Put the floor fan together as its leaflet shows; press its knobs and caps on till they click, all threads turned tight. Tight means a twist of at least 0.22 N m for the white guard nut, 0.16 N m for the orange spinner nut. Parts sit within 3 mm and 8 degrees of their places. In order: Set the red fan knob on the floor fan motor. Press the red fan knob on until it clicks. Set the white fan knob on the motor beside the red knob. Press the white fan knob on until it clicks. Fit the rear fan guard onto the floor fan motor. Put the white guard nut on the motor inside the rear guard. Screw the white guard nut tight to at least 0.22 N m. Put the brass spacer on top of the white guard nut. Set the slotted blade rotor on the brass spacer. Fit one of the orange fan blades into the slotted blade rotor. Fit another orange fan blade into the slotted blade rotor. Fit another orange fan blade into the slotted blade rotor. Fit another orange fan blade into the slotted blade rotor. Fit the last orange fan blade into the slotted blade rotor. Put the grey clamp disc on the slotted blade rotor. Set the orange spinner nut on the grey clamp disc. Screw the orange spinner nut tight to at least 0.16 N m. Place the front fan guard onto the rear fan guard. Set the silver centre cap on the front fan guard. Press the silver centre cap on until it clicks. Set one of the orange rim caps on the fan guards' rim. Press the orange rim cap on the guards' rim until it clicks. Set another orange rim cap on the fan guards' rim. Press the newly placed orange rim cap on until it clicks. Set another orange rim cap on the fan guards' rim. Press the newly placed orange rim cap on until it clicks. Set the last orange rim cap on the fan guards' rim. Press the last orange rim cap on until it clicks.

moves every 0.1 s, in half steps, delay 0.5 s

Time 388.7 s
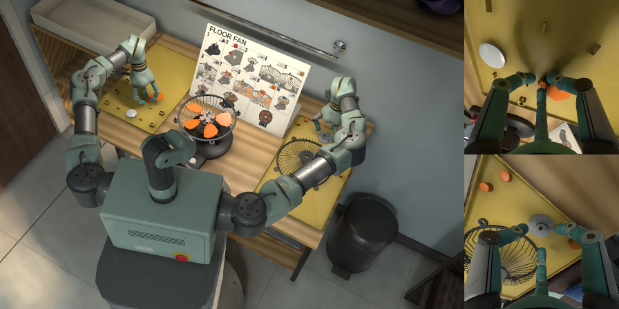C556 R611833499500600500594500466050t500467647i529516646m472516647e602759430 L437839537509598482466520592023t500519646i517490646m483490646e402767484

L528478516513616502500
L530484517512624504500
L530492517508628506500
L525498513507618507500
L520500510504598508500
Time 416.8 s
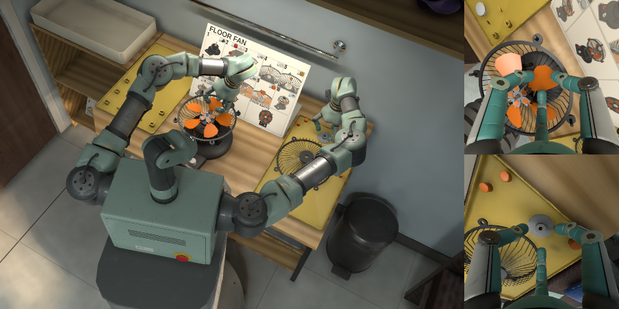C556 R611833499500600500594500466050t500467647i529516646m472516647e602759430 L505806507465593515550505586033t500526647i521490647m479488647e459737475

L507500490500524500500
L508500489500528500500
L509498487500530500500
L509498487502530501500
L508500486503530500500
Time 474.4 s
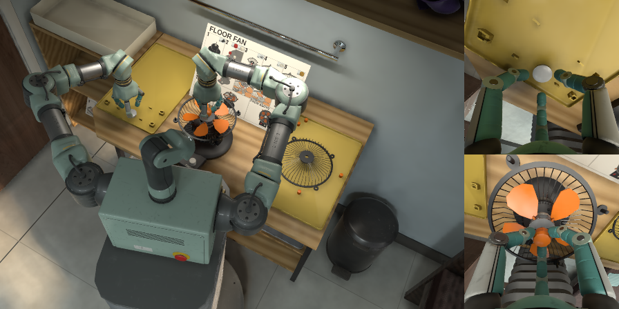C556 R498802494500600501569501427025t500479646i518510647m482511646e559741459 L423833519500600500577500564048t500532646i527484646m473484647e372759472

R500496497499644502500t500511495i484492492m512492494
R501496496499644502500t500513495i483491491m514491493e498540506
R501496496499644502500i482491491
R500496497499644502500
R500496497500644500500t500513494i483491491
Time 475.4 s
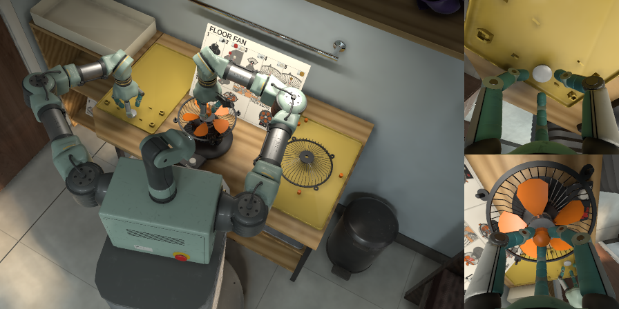C556 R498802494500600500401500485025t500479646i518510647m482510646e559754462 L423833519500600500577500564048t500532646i527484646m473484647e372759472

hold
hold
R501496498500496500500t500510496i488493494m512494494
R501498498500488500500t500503499i496497498m504498498
R500498497500450500500t500499500i501500500m499500500
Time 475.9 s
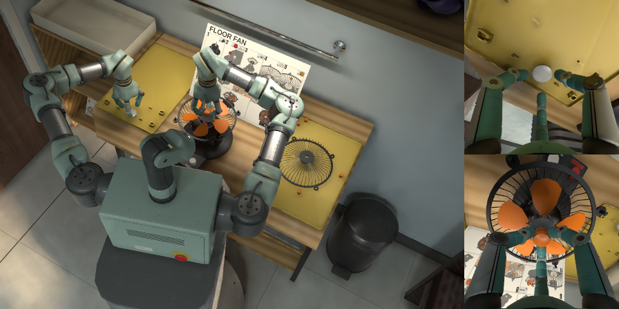C556 R498802494500600500424500565025t500479646i518510647m482510646e558760462 L423833519500600500577500564048t500532646i527484646m473484647e372759472

R500498497500408500500t500498500i502501500m498501500
R501498498500374500500t500497500i503501500m498502500
R501498498502362501500t500497500i504502500m498503500e505476496
R502498497502358501500t500497500
R502498497500358500500t500499500i503502500
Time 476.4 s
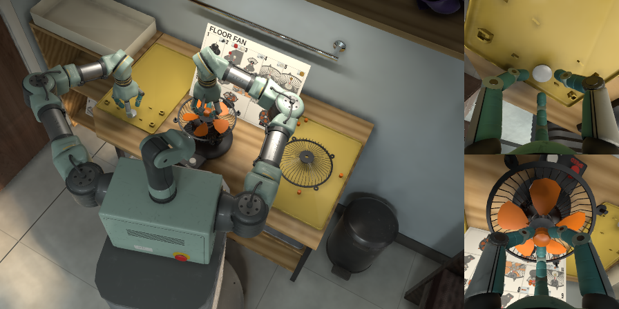C556 R498802494500600500423500564026t500479646i518510647m481510646e558759462 L423833519500600500577500564048t500532646i527484646m473484647e372759472

R502498497501358498500t500499500
R501498498500360500500
R501498498500360500500m500501500
R502498497500360500500
R502496497502360501500
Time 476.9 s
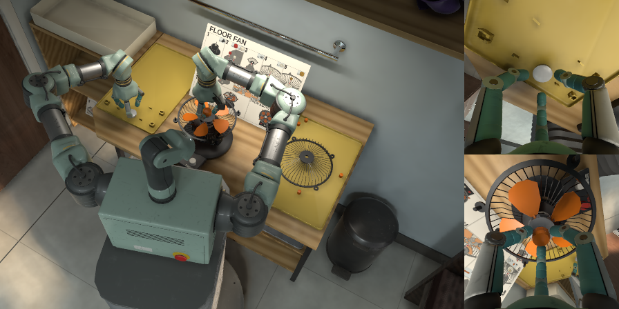C556 R497802494499600501401500484035t500474647i522512647m478512647e559754462 L423833519500600500577500564048t500532646i527484646m473484647e372759472

R502498497502358501500
R502498497502358501500e497484498
R502498497501358498500
R500498497501360498500
R501498498501360498500
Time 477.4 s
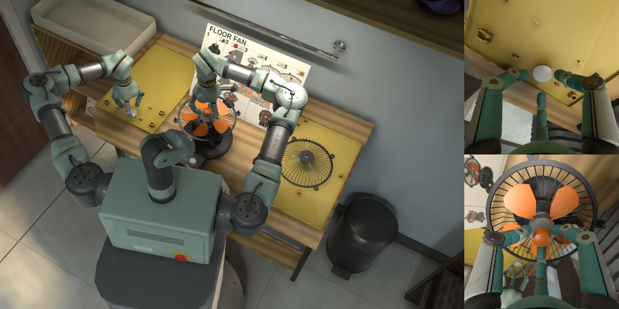C556 R497802494500600500467500406037t500473647i523513647m477513647e559747461 L423833519500600500577500564048t500532646i527484646m473484647e372759472

R501498498502360501500
R502498497500358500500
R502496497500358500500
R502496497500358500500
R501498498500360500500
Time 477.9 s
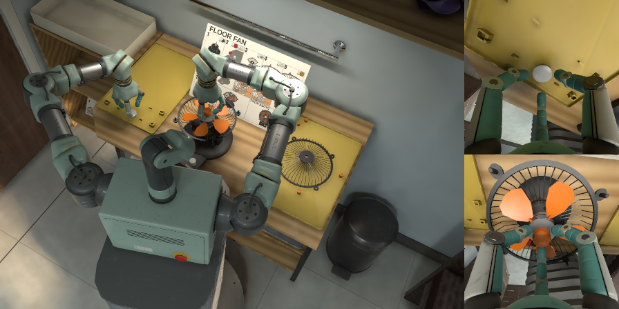C556 R498802494500600500567500426037t500473647i523513647m477513647e559741460 L423833519500600500577500564048t500532646i527484646m473484647e372759472

R501498498500360500500
R501498498502360501500
R501498496500358500500t500504500i496498500m504498500
R502498497502358501500t500505500i495497500m504497500e497496500
R502498497501366498500t500505500i495497500m504497500
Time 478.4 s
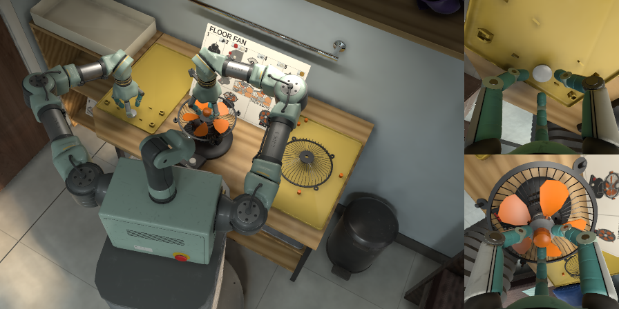C556 R498802494500600500597500523037t500473647i523513647m477513647e558737459 L423833519500600500577500564048t500532646i527484646m473484647e372759472

R502496497500406500500t500505500i495497500m505497500
R502496497500460500500t500501500i495497500
R501498498500536500500t500502499i498499499m503499499
R501498498500596500500t500507497i492495496m509496496
R501498498500634500500t500512495i486493492m514493492
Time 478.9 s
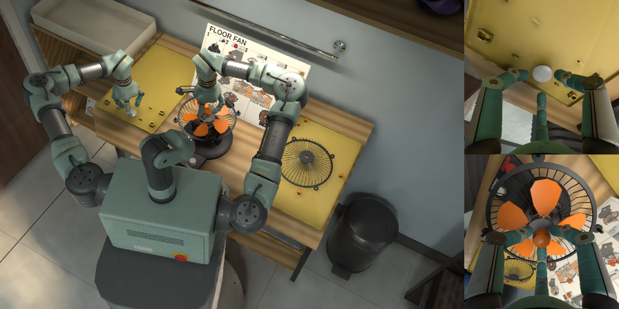C556 R497802494500600500526500596032t500476647i521512647m479512647e557733458 L423833519500600500577500564048t500532646i527484646m473484647e372759472

R501498498500646500500t500510496i487495494m512492494
R502498497500648500500t500510496i486495494m512491494e505526506
R502496497500648500500t500511496i485495493m514490493
R502496497500648503500t500512495i483494492m515489492
R502496497502648501500t500513494i482494491m516488491
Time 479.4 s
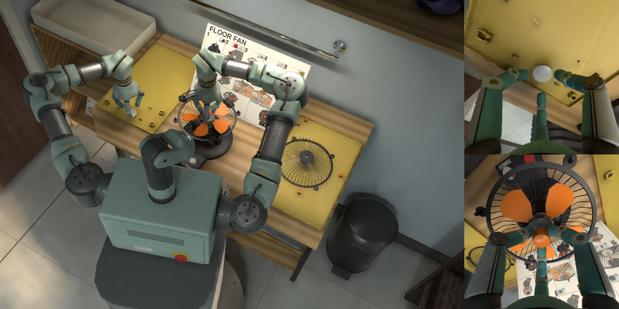C556 R497802494500600500509500600027t500478647i519509647m481511647e557733458 L423833519500600500577500564048t500532646i527484646m473484647e372759472

R501498496500648500500
R501496496500646500500
R501496496499646502500
R501496496499646502500
R501496496499648502500
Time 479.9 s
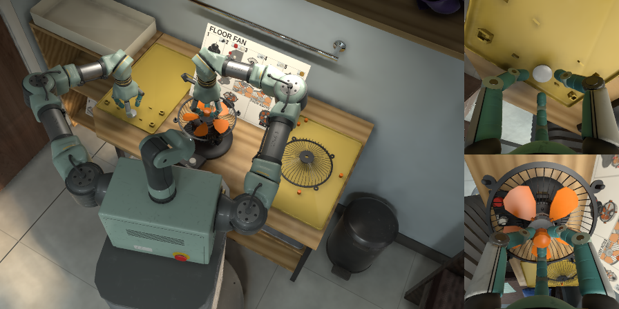C556 R497802494500600500593500536025t500480647i518509647m482511647e558737459 L423833519500600500577500564048t500532646i527484646m473484647e372759472

R501496496500648500500
R499496494500648500500
R499496494500648500500i482495491e497532508
R498496496499648502500
R498496496499646502500
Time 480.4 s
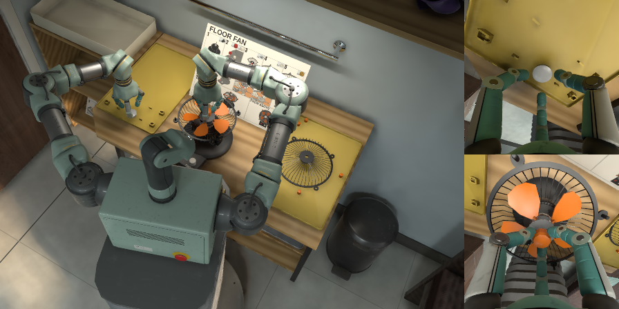C556 R498802495499600500574501432024t500480646i518509646m482511647e559741459 L423833519500600500577500564048t500532646i527484646m473484647e372759472

R498496496499646502500
R498496496500646500500i481496491m516487490
R498496499500648500500
R498496499500648500500e493540507
R498496499500648500500
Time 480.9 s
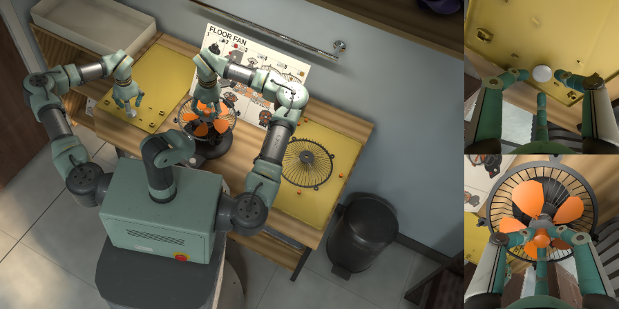C556 R498803494500600501471500404024t500480646i518509646m482511647e560747461 L423833519500600500577500564048t500532646i527484646m473484647e372759472

R498496499499646502500
R498496499499646502500
R500496500502638501500
R500496500500598500500
R500496500500550500500
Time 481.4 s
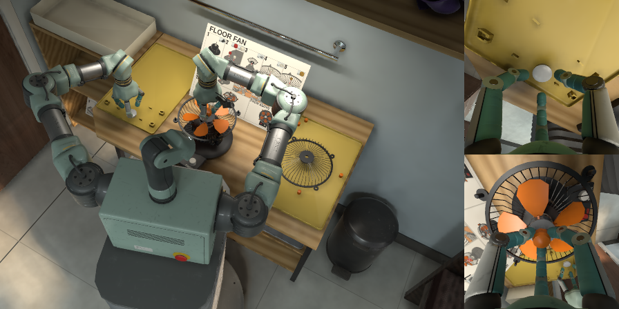C556 R498803494500600500401500484024t500480646i517510646m482510647e560754462 L423833519500600500577500564048t500532646i527484646m473484647e372759472

R501496498500514500500
hold
hold
R503496500t500509496i487496494m513491493
R502496501502490501500t500503499i496499498m505497498
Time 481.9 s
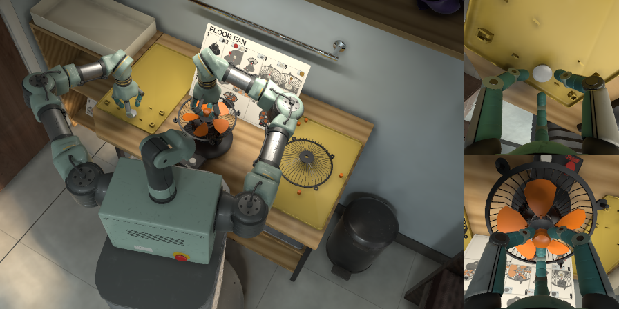C556 R497803494500600500436500577024t500480646i517510646m481510647e558761463 L423833519500600500577500564048t500532646i527484646m473484647e372759472

R502496501502450501500t500499500i501500500m499500500
R503496500502404501500t500498500i502501500m498501500
R503496500501368498500t500498500i502502500m497502500
R503498500501354498500t500497500i503502500m497503500
R501496498501352498500t500497500i505503500
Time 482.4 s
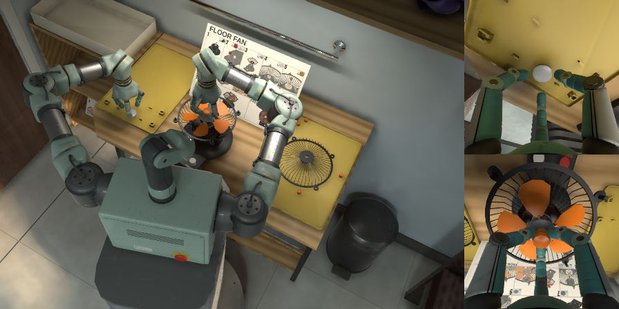C556 R497803494500600500441500581025t500480646i516510646m481510647e558762463 L423833519500600500577500564048t500532646i527484646m473484647e372759472

R502498497500354500500i505502500m499502500e502472497
R502496497500354500500
R502498497500354500500t500499500i501500500
R502498497500354500500
R501498496500354500500
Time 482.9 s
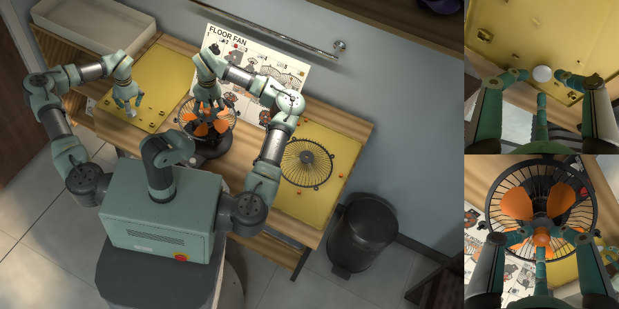C556 R497803495500600501401500515034t500475647i520513647m477512647e559756462 L423833519500600500577500564048t500532646i527484646m473484647e372759472

R501496496501354498500
R501496498503354500500
R501496498502354501500
R501498498500354500500e497486498
R502496497500354500500
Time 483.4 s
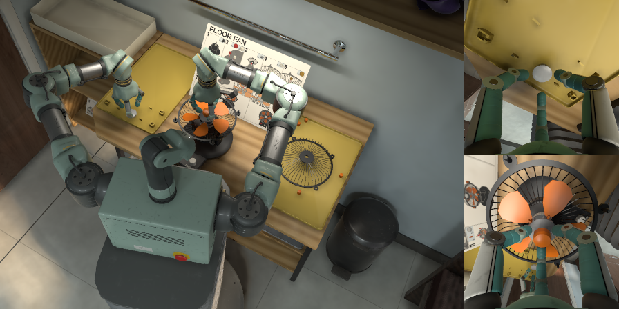C556 R498803494500600500443500418038t500473647i524514647m477513647e560749461 L423833519500600500577500564048t500532646i527484646m473484647e372759472

R502498497501352498500
R502496497500352500500
R501496498500354500500
R500498497500354500500
R500498497500354500500
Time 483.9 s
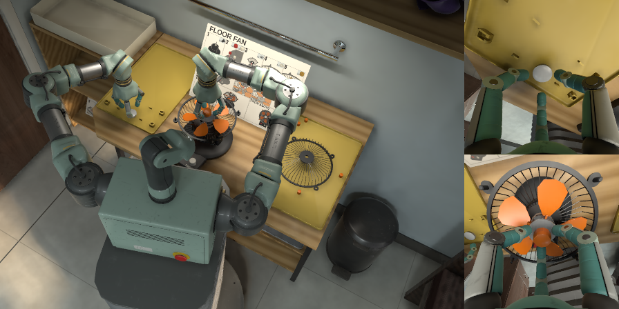C556 R498802495500600501548501412038t500473647i524514647m477513647e559742460 L423833519500600500577500564048t500532646i527484646m473484647e372759472

R501498496502354501500
R502498497500354500500
R502496497502354501500
R502498497501354498500t500505500i496498500m505498500
R501498498501354498500t500506500i496497500
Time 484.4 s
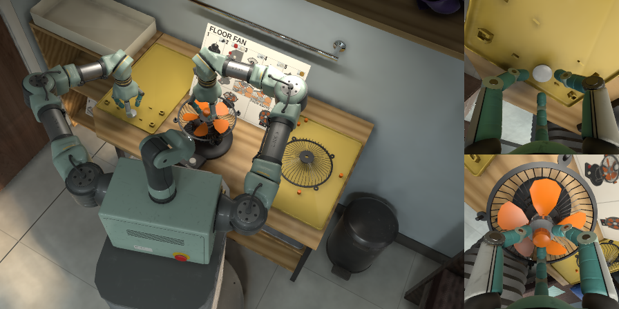C556 R497802495500600500600500504038t500473647i524514647m477513647e558738459 L423833519500600500577500564048t500532646i527484646m473484647e372759472

R502498497501362498500t500506500i496497500m505497500
R501496498500402500500t500506500i496497500m505497500
R502498497500458500500t500501499i495498500m501499499
R503498500500536500500i495498500
R503498500500596500500t500506497i496498498m506497497e504520505
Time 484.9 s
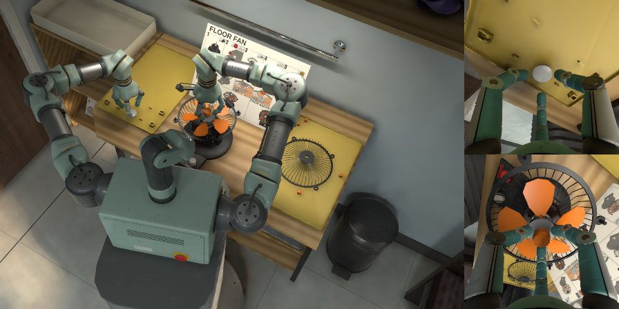C556 R498802494500600501541500591034t500475647i522513647m478512647e558734458 L423833519500600500577500564048t500532646i527484646m473484647e372759472

R503498500499634502500t500511496i491496495m512493495
R502498497500644503500t500513496i488495494m515491494
R502498497502646501500i487495494
R502498497500648500500t500513495i485494493m515489493
R501498498500648500500t500514494i483494492m516488491
